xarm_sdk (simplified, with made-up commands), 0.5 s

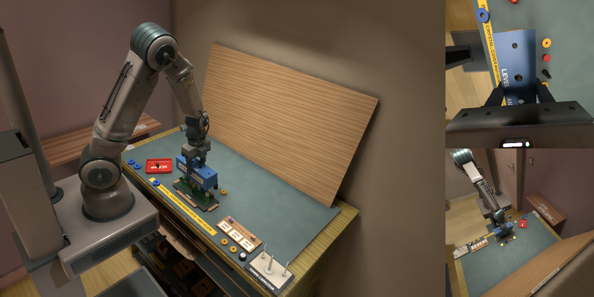R 417 -8 969, 1 0 -100, 100 3 1, 58. Base. Camera -179 -739 1700, 59 58 -56, 73 -68 7
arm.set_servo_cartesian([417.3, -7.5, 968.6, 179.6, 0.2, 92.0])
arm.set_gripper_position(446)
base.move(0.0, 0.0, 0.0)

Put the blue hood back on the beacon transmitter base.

arm.set_servo_cartesian([415.1, -9.4, 902.9, 179.8, 0.2, 92.0])
arm.set_gripper_position(406)
